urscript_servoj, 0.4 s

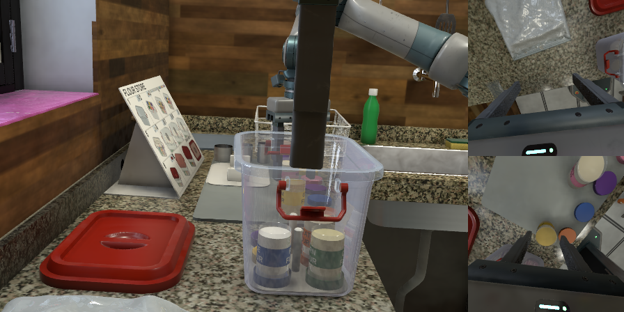R joints 116 24 -116 118 -74 67 -33, 498 -76 108, 0 -1 -100, -88 -47 1, 70. L joints 148 72 -125 95 -72 109 -159, 481 556 310, 0 0 -100, 0 -100 0, 128. Torso joints 629. Base. Camera 485 1005 392, 13 -96 -23, -99 -14 4
servoj([2.0322, 0.4169, -2.0200, 2.0590, -1.2933, 1.1735, -0.5756]) # right
rq_move(116) # right
servoj([2.5778, 1.2495, -2.1782, 1.6541, -1.2527, 1.9052, -2.7752]) # left
rq_move(0) # left
set_torso([0.629])
set_base([0.000, 0.000, 0.0000])

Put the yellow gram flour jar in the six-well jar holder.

servoj([2.0302, 0.4108, -2.0383, 2.0623, -1.3045, 1.1532, -0.5694]) # right
set_base([0.000, 0.000, 0.0002])
